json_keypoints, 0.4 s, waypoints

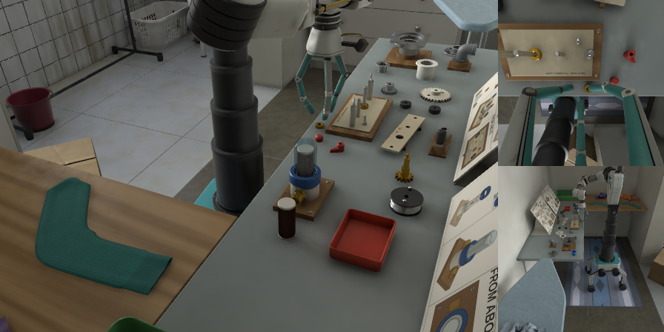R 305 -150 855, 0 0 -100, -57 -82 0, 35, tips 0 -24 199, 20 12 199, -21 12 199. Base. Camera 543 -1124 1377, -34 76 -56, 92 38 -5
{"arm": {"points": [304.3, -149.4, 974.9, 320.0, -127.3, 854.8, 289.0, -172.4, 855.0], "thumb": [0.0, -23.8, 199.2], "index": [20.4, 11.9, 199.2], "middle": [-20.8, 11.6, 199.4]}, "base": [0.0, 0.0, 0.000]}

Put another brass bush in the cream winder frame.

{"arm": {"points": [303.7, -166.5, 976.0, 319.4, -144.5, 855.9, 288.3, -189.7, 856.1], "thumb": [0.0, -23.9, 199.1], "index": [20.5, 12.0, 199.1], "middle": [-21.0, 11.5, 199.3]}}
